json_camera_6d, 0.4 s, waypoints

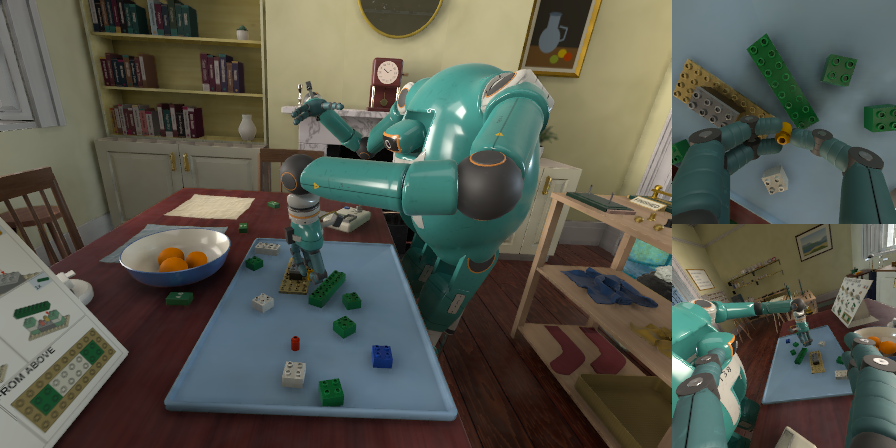R -58 -351 1015, 13 47 -87, -97 25 0, 126, tips 0 -75 146, 12 74 147, -12 74 147. L -54 112 694, 4 85 52, 48 44 -76, 6, tips 0 14 129, 12 -10 130, -12 -9 130. Base. Camera 427, 5 -93 -37
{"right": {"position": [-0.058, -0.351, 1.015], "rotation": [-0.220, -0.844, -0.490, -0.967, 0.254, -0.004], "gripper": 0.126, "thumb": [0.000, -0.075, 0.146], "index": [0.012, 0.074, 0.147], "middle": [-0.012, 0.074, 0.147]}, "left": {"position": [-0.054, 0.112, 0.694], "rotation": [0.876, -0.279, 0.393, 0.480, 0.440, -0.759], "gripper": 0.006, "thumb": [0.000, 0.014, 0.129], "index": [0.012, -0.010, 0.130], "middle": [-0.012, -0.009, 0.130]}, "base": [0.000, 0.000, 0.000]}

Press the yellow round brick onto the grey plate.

{"right": {"position": [-0.058, -0.351, 1.015], "rotation": [-0.220, -0.844, -0.489, -0.967, 0.254, -0.004], "gripper": 0.126, "thumb": [0.000, -0.075, 0.146], "index": [0.012, 0.074, 0.147], "middle": [-0.012, 0.074, 0.147]}, "left": {"position": [-0.091, 0.078, 0.763], "rotation": [0.870, -0.330, 0.366, 0.485, 0.441, -0.756], "gripper": 0.000, "thumb": [0.000, 0.010, 0.128], "index": [0.012, -0.006, 0.128], "middle": [-0.012, -0.005, 0.128]}, "base": [0.000, 0.000, 0.000]}
